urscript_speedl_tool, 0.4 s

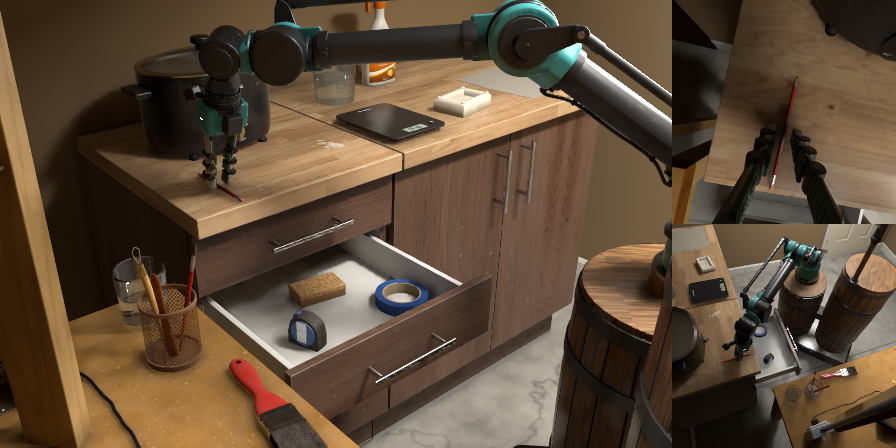R -233 533 1283, -15 97 19, 78 0 63, 22. Camera 1441, -1 45 89, 100 2 0

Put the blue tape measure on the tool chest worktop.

speedl(in_tool([-0.141, 0.038, -0.101, 0.02, -0.13, -0.21]), a=5)
rq_move(123)
